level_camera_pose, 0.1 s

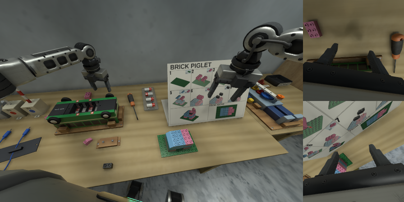R 286 285 298, 1 100 0, 97 -1 -25, 78. L -286 376 454, 0 100 -1, 99 0 -16, 78. Base. Head 12 46. Camera 466, 0 72 69, 100 0 0
R572571325501600500597499475078 L429594364500600499599500484078 B500500500 E500500

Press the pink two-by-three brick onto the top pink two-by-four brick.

L415595366500600499600500498078
